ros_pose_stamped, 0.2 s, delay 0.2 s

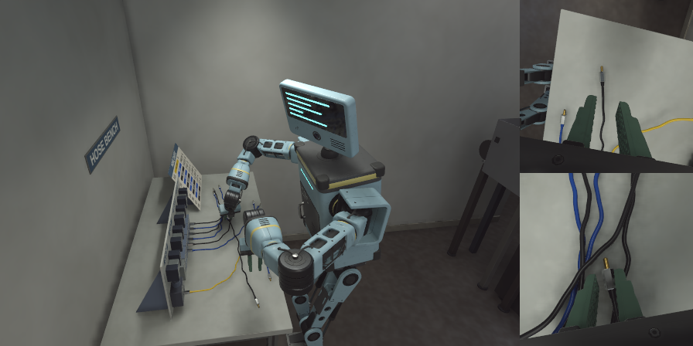R 420 -363 24, 10 -44 -89, -98 -20 -1, 20. L 350 191 192, 1 16 -99, 100 -3 0, 25. Base. Camera 480 1045 1085, -15 -86 -49, -99 16 1
right_pose: {position: {x: 0.4203, y: -0.3632, z: 0.0238}, orientation: {x: 0.754, y: -0.614, z: 0.185, w: 0.142}}
right_gripper: {position: 0.0199}
left_pose: {position: {x: 0.3502, y: 0.1910, z: 0.1918}, orientation: {x: -0.716, y: -0.694, z: -0.057, w: 0.054}}
left_gripper: {position: 0.0245}
base: {forward: 0.0000, left: 0.0000, turn_left: 0.000}

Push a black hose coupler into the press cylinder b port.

right_pose: {position: {x: 0.4297, y: -0.3605, z: 0.0201}, orientation: {x: 0.755, y: -0.614, z: 0.181, w: 0.143}}
left_pose: {position: {x: 0.3501, y: 0.1912, z: 0.1920}, orientation: {x: -0.716, y: -0.694, z: -0.057, w: 0.054}}
base: {forward: 0.0000, left: -0.0002, turn_left: 0.000}
